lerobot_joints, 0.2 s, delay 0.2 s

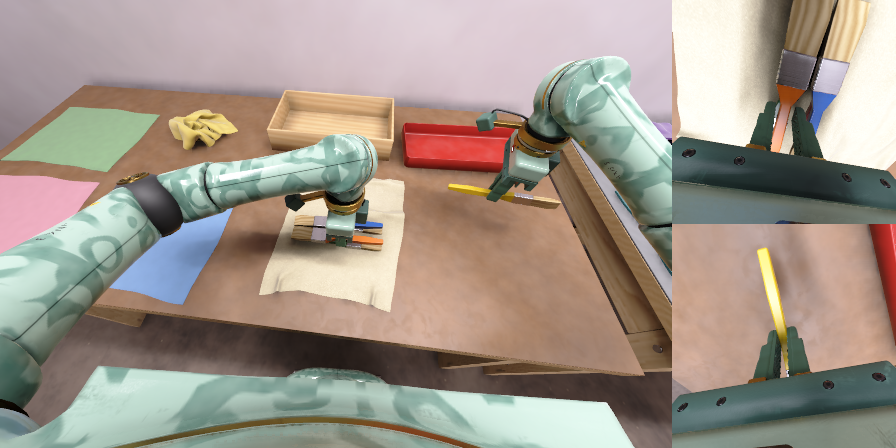R joints 62 46 -42 100 122 -143 -155, 515 -306 92, 1 -1 -100, 94 -34 1, 9. L joints 73 13 -77 102 108 -126 33, 429 8 28, 0 1 -100, 100 -7 0, 21. Torso joints 260. Base. Camera 169 4 480, 54 3 -84, 6 -100 0
{"right_j1.pos": 62.5, "right_j2.pos": 46.1, "right_j3.pos": -42.3, "right_j4.pos": 100.1, "right_j5.pos": 121.9, "right_j6.pos": -143.4, "right_j7.pos": -155.3, "right_grip.pos": 9, "left_j1.pos": 72.8, "left_j2.pos": 13.4, "left_j3.pos": -77.0, "left_j4.pos": 101.6, "left_j5.pos": 108.0, "left_j6.pos": -125.6, "left_j7.pos": 33.0, "left_grip.pos": 19, "t1.pos": 259.7, "forward.pos": 0.0, "left.pos": 0.0, "turn_left.pos": 0.0}

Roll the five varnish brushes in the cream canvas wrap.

{"right_j1.pos": 62.5, "right_j2.pos": 46.1, "right_j3.pos": -42.3, "right_j4.pos": 100.1, "right_j5.pos": 121.9, "right_j6.pos": -143.4, "right_j7.pos": -155.3, "right_grip.pos": 6, "left_j1.pos": 77.0, "left_j2.pos": 14.3, "left_j3.pos": -77.5, "left_j4.pos": 103.9, "left_j5.pos": 113.2, "left_j6.pos": -126.5, "left_j7.pos": 36.0, "left_grip.pos": 24, "t1.pos": 259.7, "forward.pos": 0.1, "left.pos": -0.2, "turn_left.pos": 0.0}
